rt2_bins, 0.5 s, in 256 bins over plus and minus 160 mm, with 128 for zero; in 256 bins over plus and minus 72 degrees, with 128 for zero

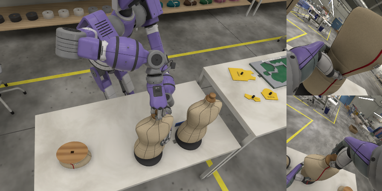R 516 -278 1151, 0 0 -100, 79 -62 0, 22, tips 15 28 124, 24 64 125, 6 67 126, -10 41 59. L 520 -254 912, -15 -96 -26, -99 15 0, 87, tips 15 0 125, 21 -103 125, 4 -101 126, -13 -104 122. Base. Camera 715 -674 1788, -36 51 -78, 76 65 7

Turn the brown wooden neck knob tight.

0 128 128 128 128 127 46 234 128 128 128 128 128 128 128 128 128 128 129 125 128 128 128 128 128 128 63 128 128 128 128 128 128 128 128 128 128 128 128 128 128 128
